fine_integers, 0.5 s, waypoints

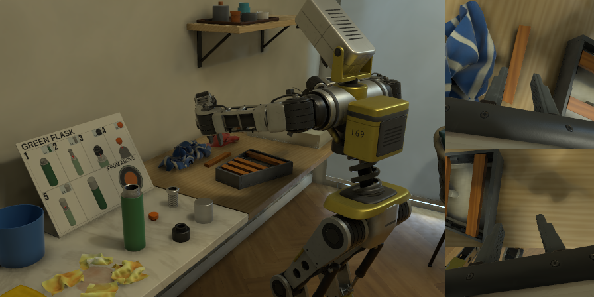R 401 -135 924, 34 20 -92, 50 -87 0, 50. L 598 102 876, 15 -39 -91, -93 -36 1, 36. Base. Camera -852 1203 1491, 74 -58 -34, -62 -79 0
40101,-13529,92449,-28794,-7726,-5915,4986,59839,10224,87574,23522,-16045,5105,3591,0,0,0

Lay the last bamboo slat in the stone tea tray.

40596,-22292,93353,-28139,-8813,-6184,4986,60944,8679,83968,23231,-16380,5199,3591,-2,3,3
